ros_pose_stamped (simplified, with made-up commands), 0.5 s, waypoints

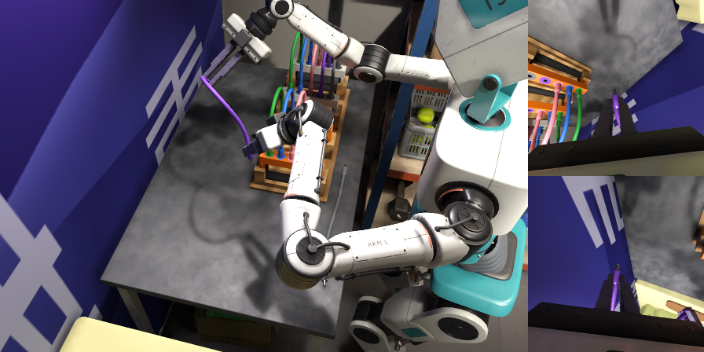R 721 4 316, 49 60 -64, -86 21 -46, 13. L 540 129 254, 63 -13 -77, 45 87 22, 13. Base. Camera 168 843 1120, 27 -58 -77, -90 -43 0
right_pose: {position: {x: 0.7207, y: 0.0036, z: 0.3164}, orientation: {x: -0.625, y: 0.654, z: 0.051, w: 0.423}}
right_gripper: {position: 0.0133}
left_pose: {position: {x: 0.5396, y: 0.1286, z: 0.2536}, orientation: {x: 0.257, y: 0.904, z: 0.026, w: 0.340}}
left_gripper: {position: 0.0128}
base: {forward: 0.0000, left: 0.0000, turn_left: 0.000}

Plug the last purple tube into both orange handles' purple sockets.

right_pose: {position: {x: 0.7205, y: 0.0029, z: 0.3169}, orientation: {x: -0.625, y: 0.654, z: 0.051, w: 0.423}}
right_gripper: {position: 0.0012}
left_pose: {position: {x: 0.5393, y: 0.1284, z: 0.2538}, orientation: {x: 0.257, y: 0.904, z: 0.026, w: 0.340}}
left_gripper: {position: 0.0000}
base: {forward: -0.0734, left: 0.0015, turn_left: -0.034}
